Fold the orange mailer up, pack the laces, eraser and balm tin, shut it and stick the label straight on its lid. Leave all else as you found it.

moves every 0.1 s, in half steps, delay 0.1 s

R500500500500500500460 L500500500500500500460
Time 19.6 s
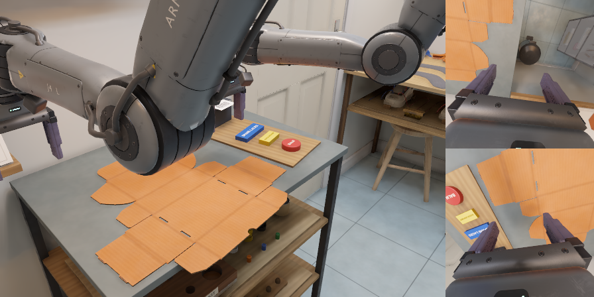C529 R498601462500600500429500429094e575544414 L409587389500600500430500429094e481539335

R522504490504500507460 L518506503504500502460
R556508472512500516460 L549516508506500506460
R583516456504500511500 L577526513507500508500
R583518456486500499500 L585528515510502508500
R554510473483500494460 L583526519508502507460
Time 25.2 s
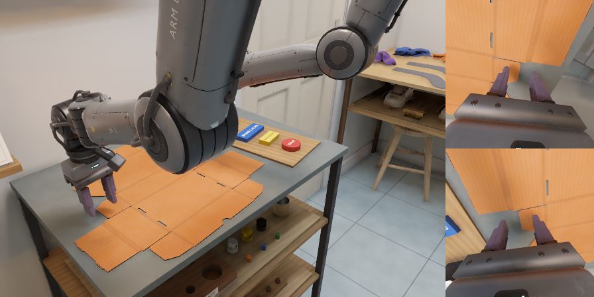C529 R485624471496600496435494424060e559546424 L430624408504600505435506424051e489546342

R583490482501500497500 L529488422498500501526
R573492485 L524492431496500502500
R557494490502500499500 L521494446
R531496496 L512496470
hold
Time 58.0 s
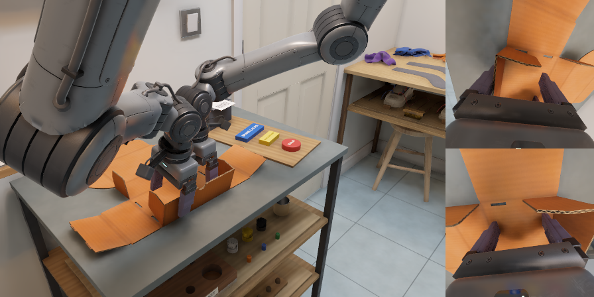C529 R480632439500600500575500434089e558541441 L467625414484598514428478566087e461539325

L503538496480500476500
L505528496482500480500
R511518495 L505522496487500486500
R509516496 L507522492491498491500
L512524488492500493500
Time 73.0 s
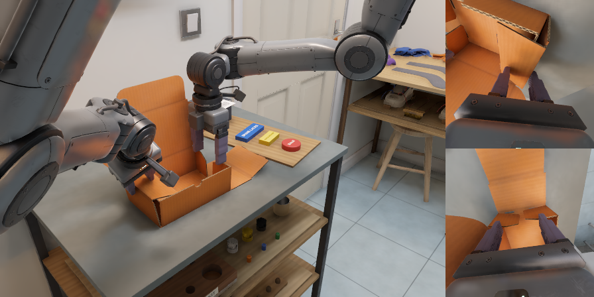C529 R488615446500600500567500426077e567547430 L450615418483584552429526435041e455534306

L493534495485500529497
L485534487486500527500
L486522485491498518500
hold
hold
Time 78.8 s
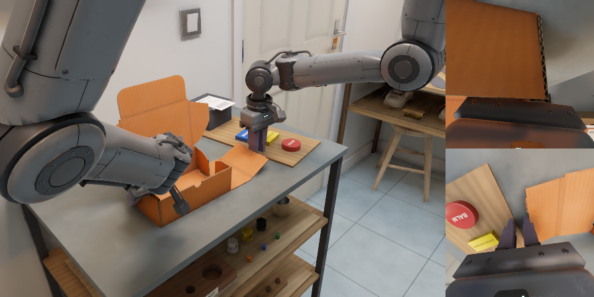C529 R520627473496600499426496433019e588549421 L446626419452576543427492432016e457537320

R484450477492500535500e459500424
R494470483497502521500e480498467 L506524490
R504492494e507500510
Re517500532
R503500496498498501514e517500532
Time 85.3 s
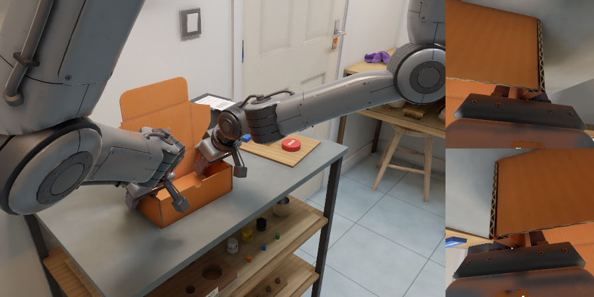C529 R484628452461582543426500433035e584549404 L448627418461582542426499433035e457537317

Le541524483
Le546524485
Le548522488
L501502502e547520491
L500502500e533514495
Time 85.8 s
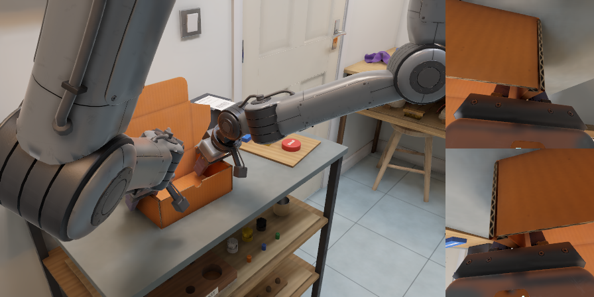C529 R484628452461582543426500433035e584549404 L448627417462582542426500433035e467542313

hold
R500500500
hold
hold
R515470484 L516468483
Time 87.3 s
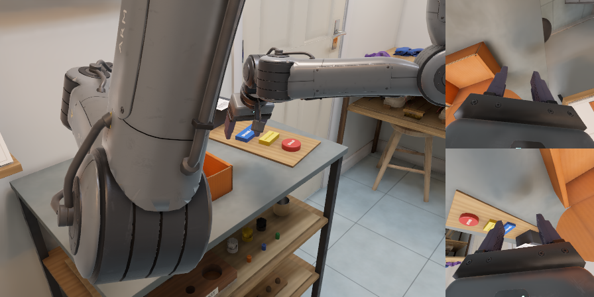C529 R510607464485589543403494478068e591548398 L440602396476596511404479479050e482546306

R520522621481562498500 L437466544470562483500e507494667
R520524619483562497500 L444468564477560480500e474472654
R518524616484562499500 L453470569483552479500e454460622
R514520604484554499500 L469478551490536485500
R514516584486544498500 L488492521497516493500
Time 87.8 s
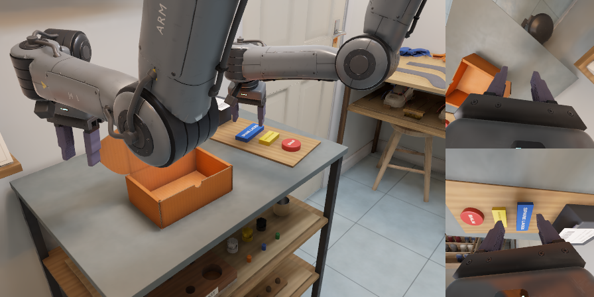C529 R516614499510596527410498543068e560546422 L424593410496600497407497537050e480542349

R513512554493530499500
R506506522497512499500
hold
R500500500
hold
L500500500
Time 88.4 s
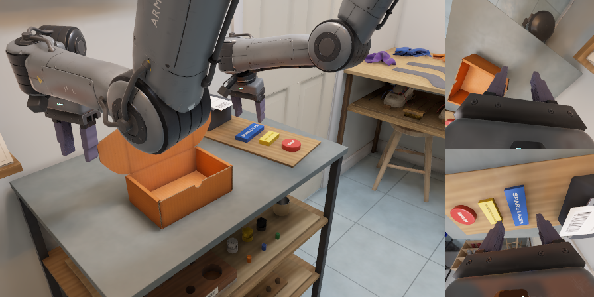C529 R517615507514597521416500555068e555543430 L424593410497600496408498538050e480541349

hold
L497498504
R501498497 L496498506
hold
hold
R502536504
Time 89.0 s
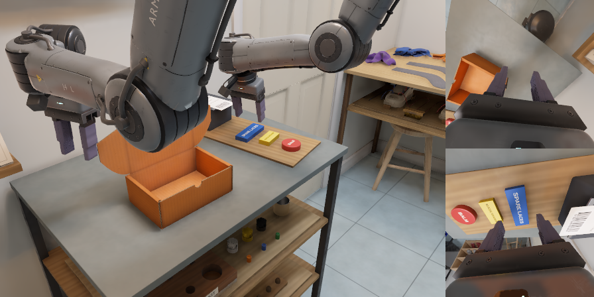C529 R517615506514597521416500554068e555544430 L424593411497600496408498538050e479541350

R503568505
R501566502
R498546501
R498524501
hold
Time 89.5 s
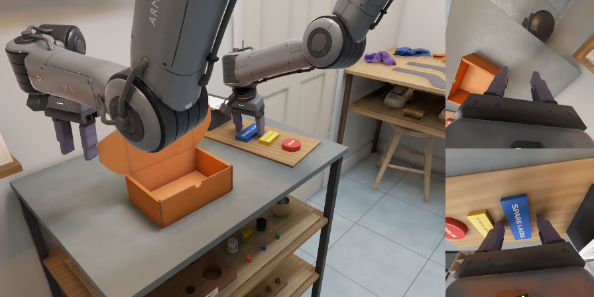C529 R518629507514597521416501554068e551542430 L424593411497600496408498538050e479541350

R500500500
R500500500500500500470
hold
hold
hold
hold
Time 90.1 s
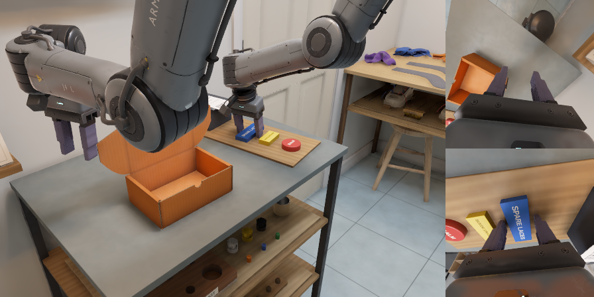C529 R518629507514597521416500554051e551542430 L424593411497600496408498538050e479541350

hold
R500496500
R500476500500502500495
R502452499
R503436501500500500500
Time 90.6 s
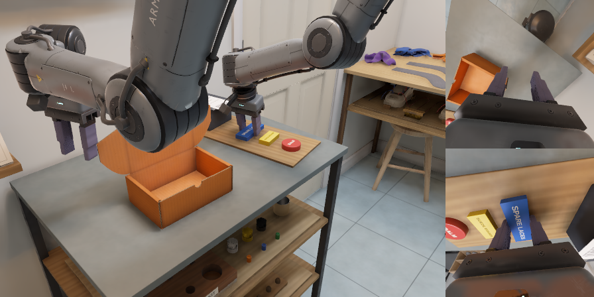C529 R518625507514597521416500555041e553543429 L424593411497600496408498538050e479541350

R500432500
R497456499
hold
hold
hold
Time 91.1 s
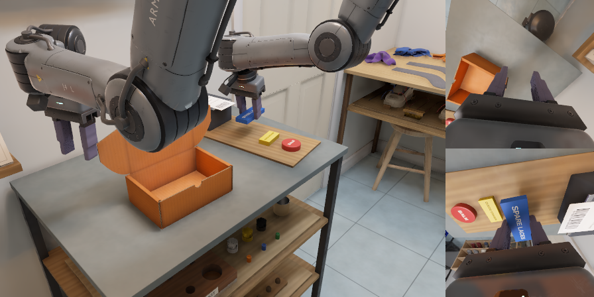C529 R518614507514597521416500555041e555543430 L424593411497600496408498538050e479541350

hold
hold
Re518506505
Re537510513
R503500501e548510517
Re547508515
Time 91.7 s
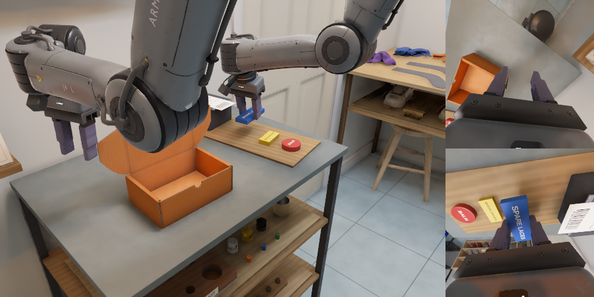C529 R518614507515597521416500555041e559544432 L424593411497600496408498538050e479541350

Re544506512
Re540506510
Re537504509
R498498492500496500500e537504502
R494494465501482502500e542508486
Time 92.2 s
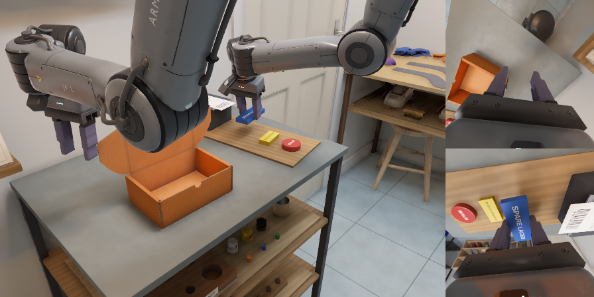C529 R518614506514597522416500554041e572546436 L424593411497600497408498538050e479541350

R489490436501470502500
R490488423500464500500 L501500497
R490486423500464500500
R489486426500464500500
R488488424497462499500
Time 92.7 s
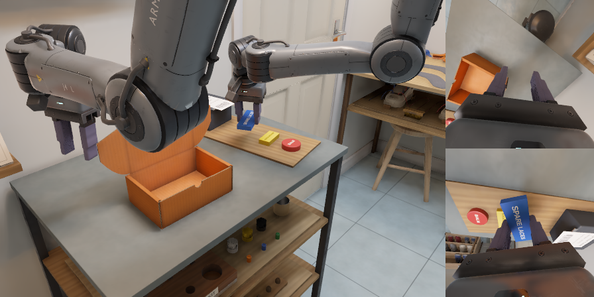C529 R515611489507596525404499527041e584548431 L424593411497600496408498538050e479541350

R488486424497462499500
R488486424500464500500
R489488426500464500500
R483488424500464500500
R472488423500464500500
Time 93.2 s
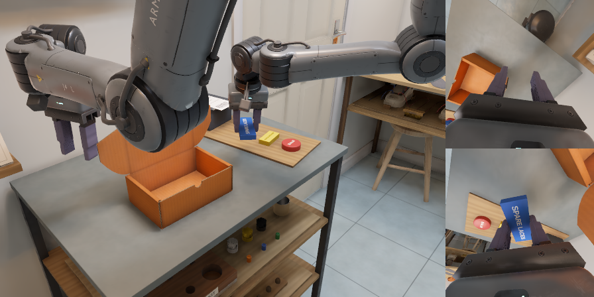C529 R511607465497597526401500488041e597547429 L424593411497600496408498538050e479541350

R461490423500464500500
R441492424498466501500
R426496425498470501500
R416498427500472500500
R416498432500474500500
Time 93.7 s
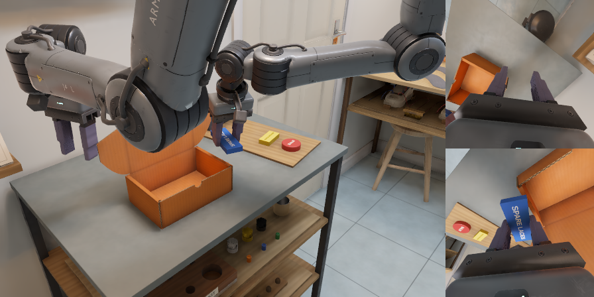C529 R496605446490597524408500460041e592547432 L424593411497600496408498538050e479541350

R415500434498474501500
R414500432498474501500
R414500432500474500500
R419504437500476500500
R434522450498482501500
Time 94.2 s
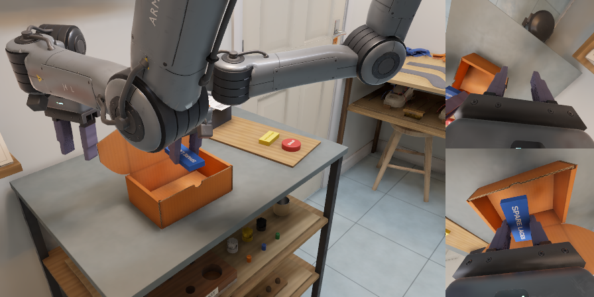C529 R472605427485597521421501438041e571548428 L424593411497600496408498538050e479541350

R454544464498486501500 L500500500
R477566484
R492576497
R499572503
R499562503
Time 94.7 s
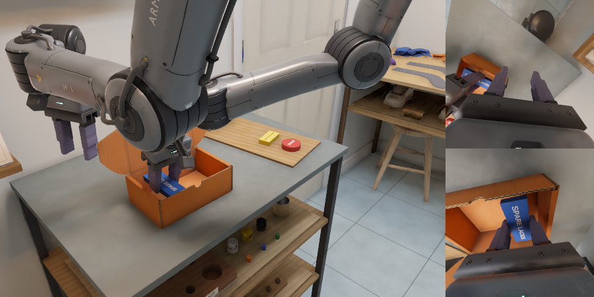C529 R463621421483597519427500432041e560547418 L424593411497600496408498538050e479541350

R500546504
R499532503501500502511
R501516502
R500504500500500500500
hold
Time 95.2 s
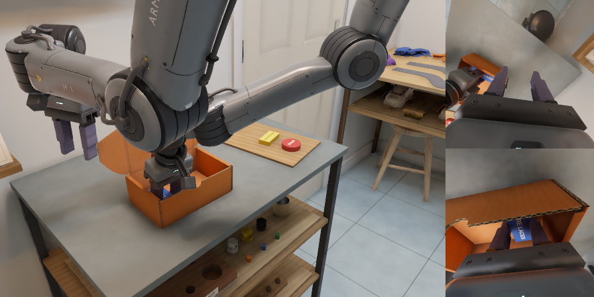C529 R463630421482597519427500432046e557546415 L424593411497600496408498538050e479541350

hold
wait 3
R502464499
R504426498
R504410498
R506408499500500500540
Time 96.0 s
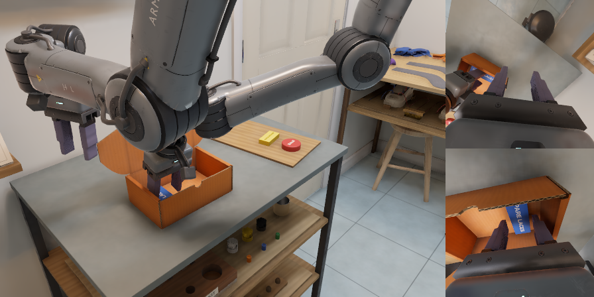C529 R463622421482597519427500432052e559547417 L424593411497600496408498538050e479541350

R518424509500498500540
R536450525499496498540
R557476544499496498540
R572492557502494499534
R579500562502494499500
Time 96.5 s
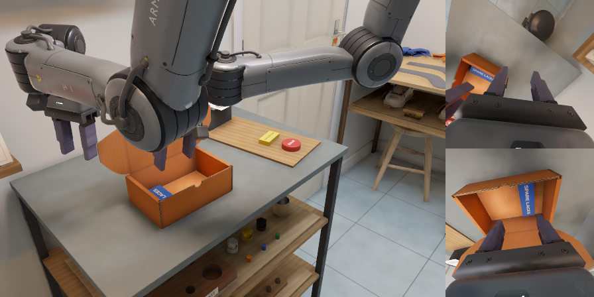C529 R471605426482597518428499430074e570548425 L424593411497600496408498538050e479541350

R580502564500494500500
R580502564500494500500
R581502563500494500500
R580500564500494500500
R577502563500492500500
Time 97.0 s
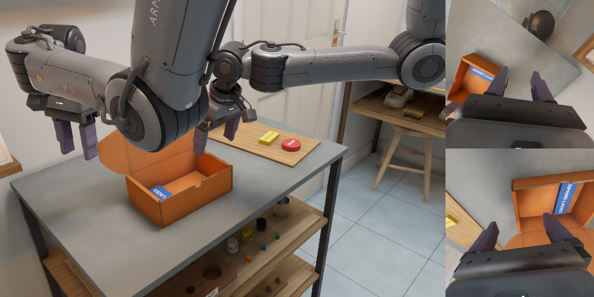C529 R494605444481597517433500426094e593549421 L424593411497600497408498538050e479541350

R571504568502492499500
R567508574502494499500
R562514583500494500500
R556520584500494500500
R551522587502494499500
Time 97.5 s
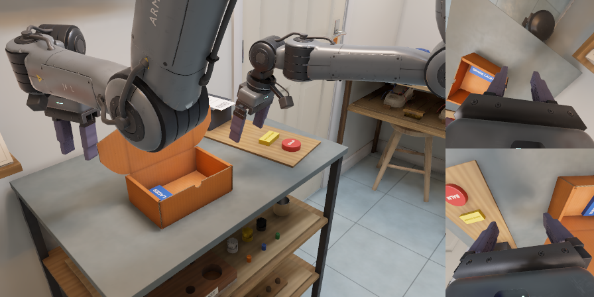C529 R513607464479597515439499421094e598548403 L424593411497600496408498538050e479541350

R548522590502494499500
R550522589502496499500e454508520
R548522586500496500500e461508534
R542518578500494500500e466506541
R533514564e476502538
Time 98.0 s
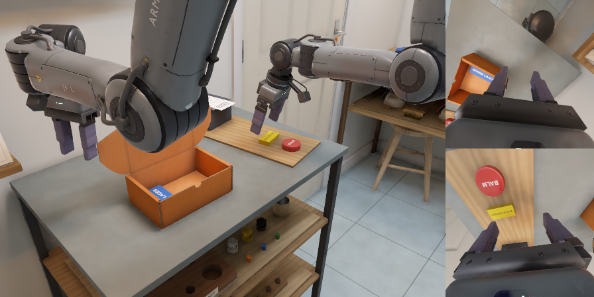C529 R527613488479597514443500418094e584549403 L424593411497600496408498538050e479541350

R519510535
R507504510
hold
hold
R498532501500498500500
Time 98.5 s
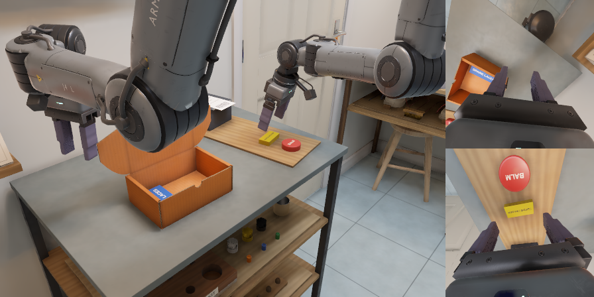C529 R532616496478597514445500417094e581550409 L424593411497600496408498538050e479541350

R496566500
R497564499
R499544498502500499500
R500522500
hold
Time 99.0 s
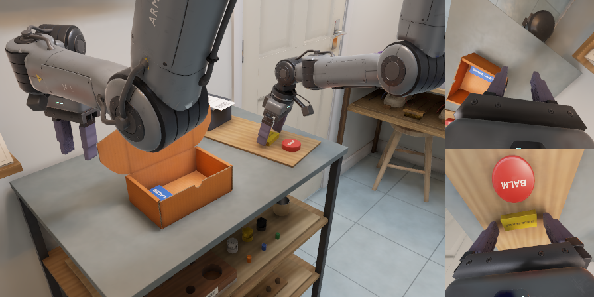C529 R531628496479597514446500416094e584550413 L424593411497600496408498538050e479541350

hold
R500500500500500500472
hold
R500500500
hold
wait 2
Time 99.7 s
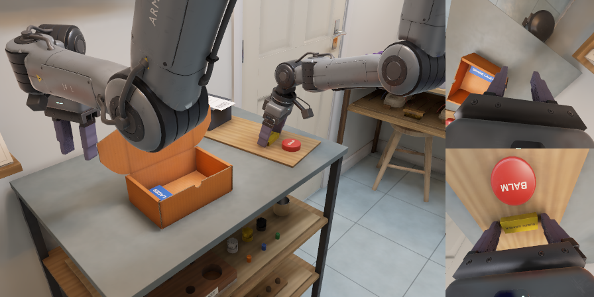C529 R531629496479597514445500416078e585550413 L424593411497600496408498538050e479541350

hold
hold
R500496500500500500495
R500476500
R500452500
R498434501
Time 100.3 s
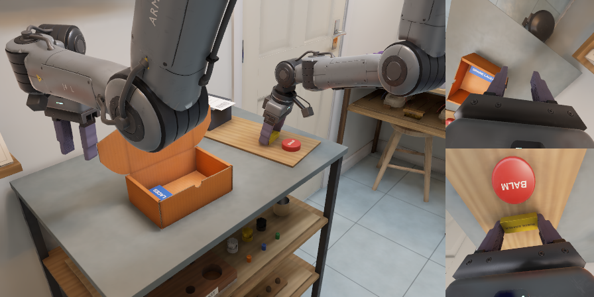C529 R531625496479597514446501416069e584550412 L424593411497600496408498538050e479541350

R500432500
R500458500
R500486500
hold
hold
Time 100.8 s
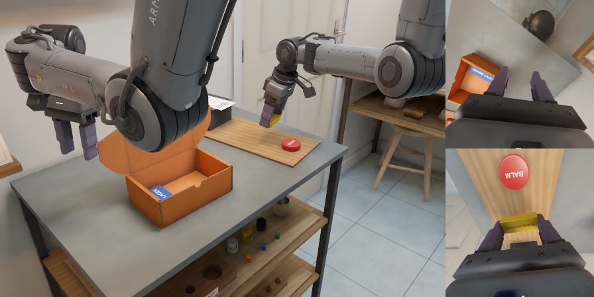C529 R531614496479597514445500416069e581550409 L424593411497600496408498538050e479541350

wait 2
R483492468500504500500
R463484433500508500500
R454484413500510500500
R453482412500510500500
R452478410500510500500
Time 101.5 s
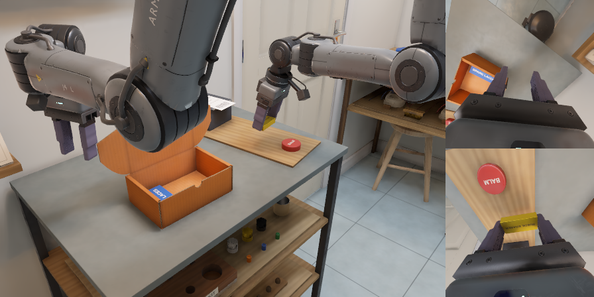C529 R525611484480597516441501419069e588549403 L424593411497600496408498538050e479541350

R450478409499512503500
R444482411499510503500
R439484414498508501500
R429488421500508500500
R420492430500508500500
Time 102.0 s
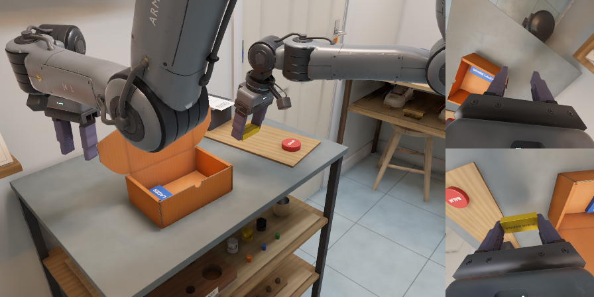C529 R510606459481597518433500426069e602548410 L424593411497600496408498538050e479541350

R414498437497506499500
R409500440498504501500
R409500444500504500500
R414504450500504500500
R430526465498504501500
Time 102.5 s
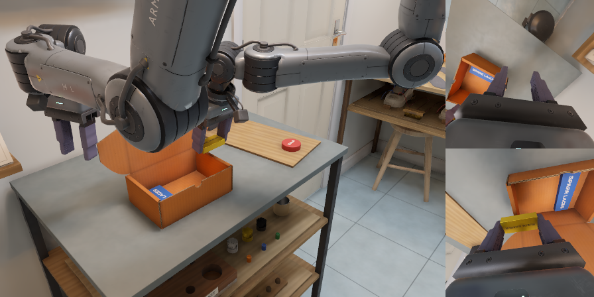C529 R486605442483597519428501430069e585549426 L424593411497600496408498538050e479541350

R449550482
R469566500
R481572511
R489568514
R493558512
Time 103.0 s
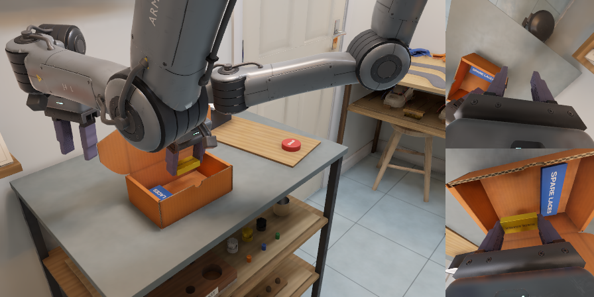C529 R473619438483597519427500432069e570549421 L424593411497600496408498538050e479541350

R494544510
R495530507500500500511
R497516504
hold
hold
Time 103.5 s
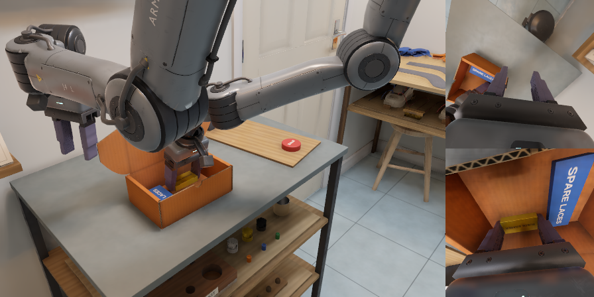C529 R471630440483597519427500432069e565548420 L424593411497600496408498538050e479541350

hold
hold
hold
hold
R505462493
R513424485
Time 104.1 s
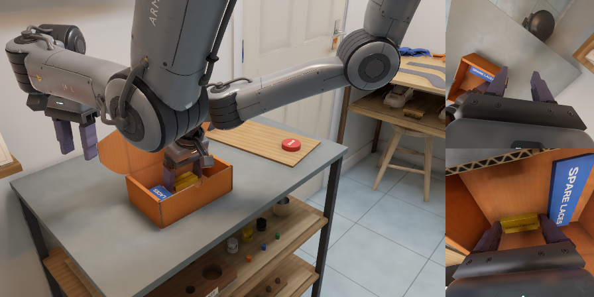C529 R472627440483597519427500431080e567548420 L424593411497600496408498538050e479541350

R518408482
R522408485500500500503
R535426499
R552452515
R570478535
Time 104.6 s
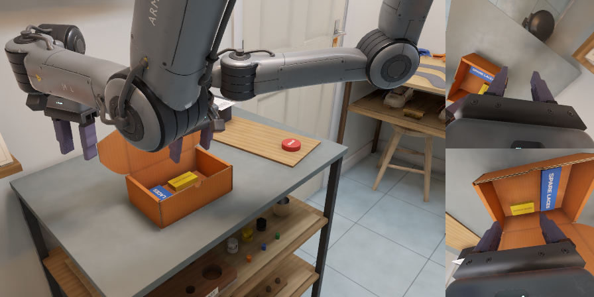C529 R479606438482597519427500431080e576549425 L424593411497600496408498538050e479541350

R584494551
R591500556
R591502556
R589506557
R589508560
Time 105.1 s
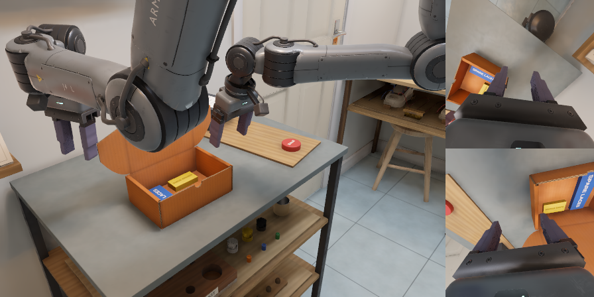C529 R503605452482597518427500431083e597548420 L424593411497600496408498538050e479541350

R585512561
R584518564
R583522567
R583524567
R583524567502502499500
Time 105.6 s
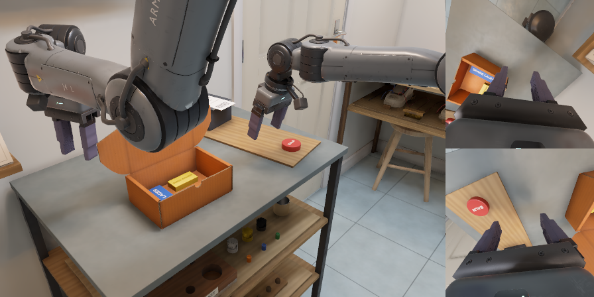C529 R529610471482597518427500431083e600546396 L424593411497600496408498538050e479541350

R582522565e466502481
R574520558
R561518548
R534510528
hold
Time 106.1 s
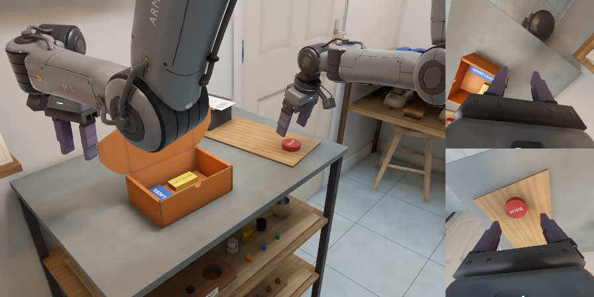C529 R546615485482597519427500432083e592547393 L424593411497600496408498538050e479541350

R502500499
hold
R500506500
R498536501
R500564500
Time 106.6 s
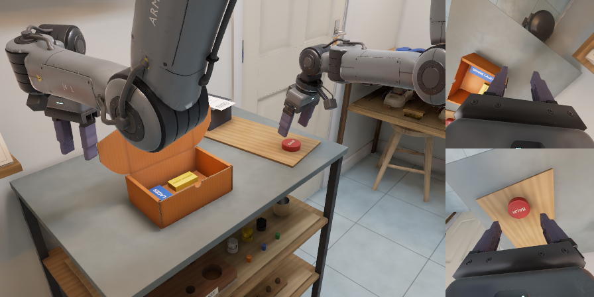C529 R546617485483597519427500432083e592547394 L424593411497600496408498538050e479541350

R501562502
R498544501
R500524500
hold
R500500500
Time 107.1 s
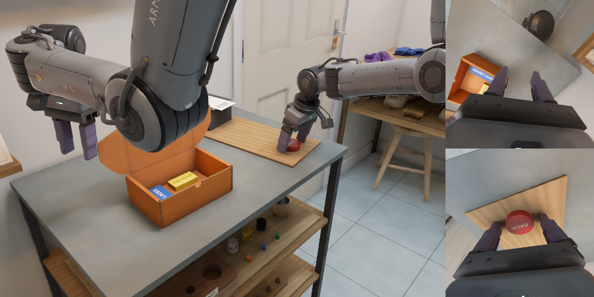C529 R546629485483597519427500432083e594548398 L424593411497600496408498538050e479541350

R498498501500500500467
hold
R500500500
hold
hold
hold
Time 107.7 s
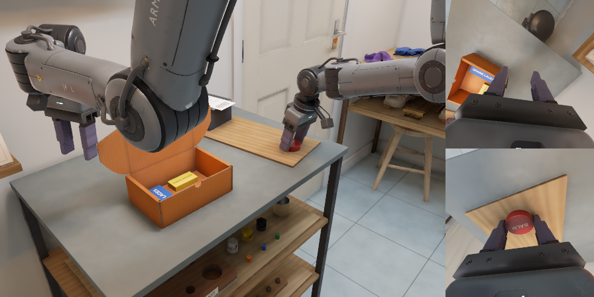C529 R546629485483597519427500432054e594548398 L424593411497600496408498538050e479541350

R500496500
R500476500500500500494
R500452500
R500436500
R502432499
